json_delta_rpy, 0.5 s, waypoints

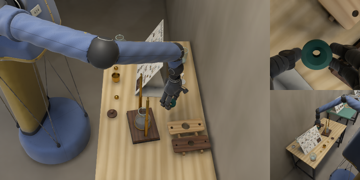R 882 -117 109, 1 1 -100, -49 -87 -1, 48, tips 0 -35 176, 15 36 178, -15 36 178. Base. Camera 915 -1193 1421, -14 64 -75, 97 22 1

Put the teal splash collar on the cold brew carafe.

{"arm": {"position": {"x": -88.0, "y": -87.5, "z": 79.6}, "rotation": {"roll": -0.1, "pitch": 0.7, "yaw": 0.0}, "grip": 0.22, "thumb": {"thumb_x": 0.0, "thumb_y": 18.1, "thumb_z": -5.4}, "index": {"index_x": 0.0, "index_y": -15.8, "index_z": -3.9}, "middle": {"middle_x": 0.0, "middle_y": -15.7, "middle_z": -3.8}}}
